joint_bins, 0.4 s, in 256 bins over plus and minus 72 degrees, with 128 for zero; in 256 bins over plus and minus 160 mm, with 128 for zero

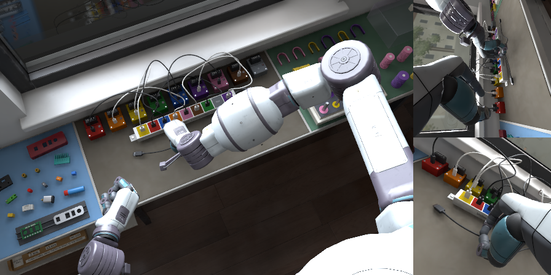R joints 91 20 -119 103 32 -65 111, 620 69 39, 0 6 -100, 100 -2 0, 0, tips 24 50 134, 28 65 136, 9 54 89. L joints -10 61 -7 137 16 -34 -15, 510 296 182, 71 24 -66, -45 88 -16, 13, tips 21 -34 154, 23 -82 155, 9 -54 92. Torso joints 557. Base. Camera 148 151 1299, 34 -14 -93, -39 -92 0

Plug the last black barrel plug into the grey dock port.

143 146 121 141 129 153 103 0 129 129 128 128 128 128 128 128 124 134 127 122 128 128 127 126 28 128 128 128 128 128 128 128 128 128 127 128 128 128
